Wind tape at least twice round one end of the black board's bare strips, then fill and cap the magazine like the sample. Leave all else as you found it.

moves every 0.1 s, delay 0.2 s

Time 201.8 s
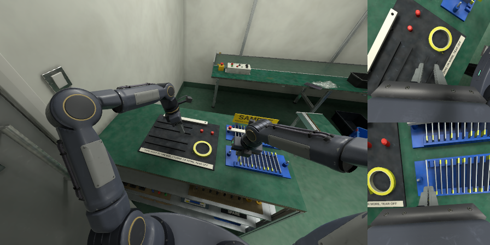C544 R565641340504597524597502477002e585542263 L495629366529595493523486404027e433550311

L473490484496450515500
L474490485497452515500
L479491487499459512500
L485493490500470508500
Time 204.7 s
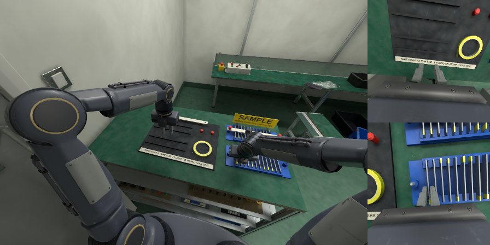C544 R566653341507595531597500477008e583543270 L478623357500600501597500476027e437540294

R500470499
R500475499
R500484499
R500491500
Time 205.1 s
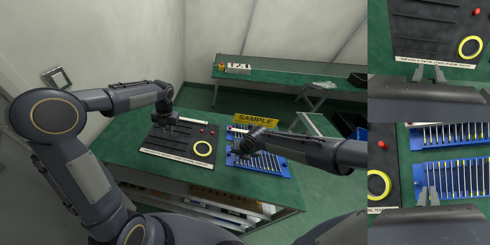C544 R566643341507595531597500477008e583541263 L478623357500600501597500476027e437540294

R500494500
hold
R499498499
hold
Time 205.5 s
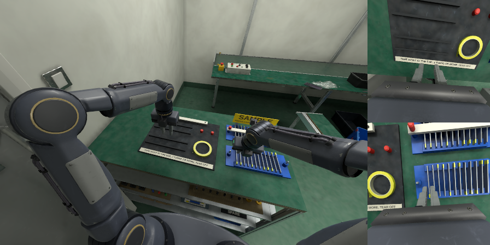C544 R566639341507595531597500477008e583540261 L478623357500600501597500476027e437540294

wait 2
B500499495
B501497482
B501494464
B502491448
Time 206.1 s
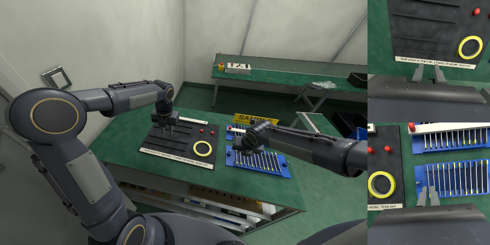C544 R566638341507595531597500477008e584540260 L479623357500600501597500476027e437540294

B502490439
B502490438
B502491443
B502493457
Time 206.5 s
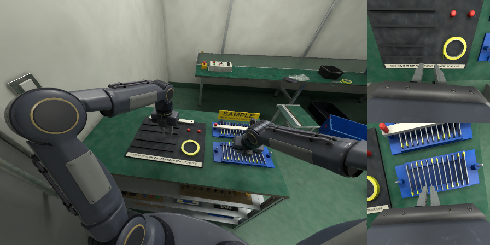C544 R566638341507595531597500477008e583540260 L478623357500600500597500476027e437540294

B501496477
hold
hold
hold
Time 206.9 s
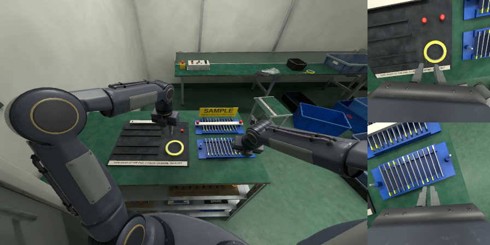C544 R566639341507595531597500477008e583540260 L478623356500600501597500476027e437540294

hold
hold
R507494490498500501500 L492503507500506500509
R514487479495500501500 L483507516500513500500
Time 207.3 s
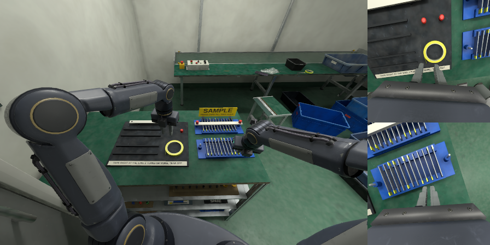C544 R566638341507595531597500477008e583540260 L478623357500600501597500476027e437540294

R524479466492500502500 L472512527500522500500
R530475457490500502500 L466514535500528500500
R536472451489500502500 L460517541500532500500
R536471450488500503500 L458518542500533500500
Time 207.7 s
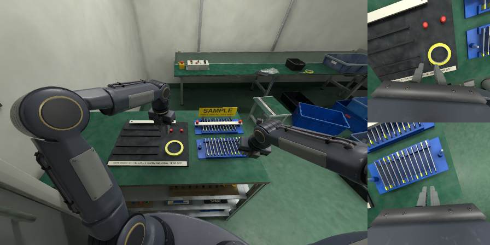C544 R569635336506596527597500477008e584539253 L474625361500600500594500465027e436541298

R535471451488501503500 L458519542501534500500
R533472454489501502500 L459518542501534500500
R527477462491500502500 L459518542501533501500
R519484473493500502500 L459518541501533501500
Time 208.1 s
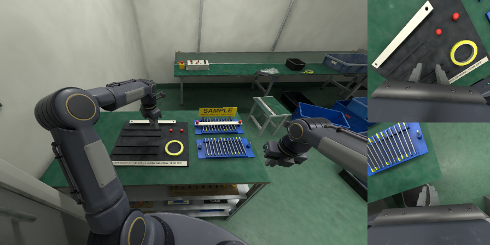C544 R584624317502599512597501477008e582537235 L458632378500600499569499428036e433550309

R511491485 L462517539501532500500
R504497494498500500500 L467514534500528500500
L475510525500520500500
L483507517501514500500
